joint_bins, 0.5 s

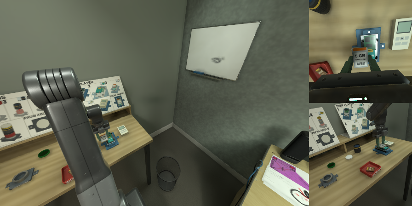R joints 1 35 91 1 54 0, 530 -70 77, 0 1 -100, -2 -100 -1, 45. Torso joints 373. Camera -96 -54 659, 69 -52 -51, -60 -80 0

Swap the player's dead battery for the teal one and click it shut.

140 138 121 128 125 116 79 128
